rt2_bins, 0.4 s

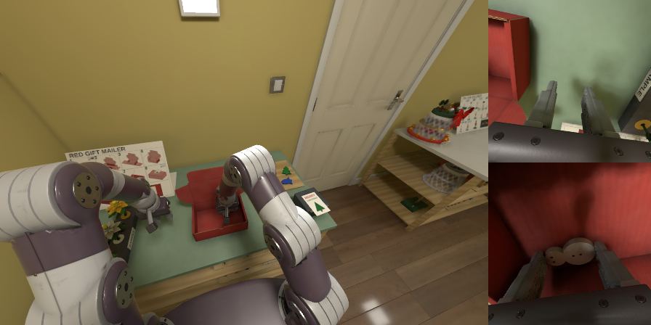R 481 -46 23, 25 1 -97, -1 100 1, 68. L 433 211 126, 15 -4 -99, -1 100 -5, 36. Base. Camera 24 -19 726, 73 -18 -66, -23 -97 0

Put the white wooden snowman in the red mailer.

0 128 128 128 128 128 128 29 128 128 128 128 128 128 157 128 128 128
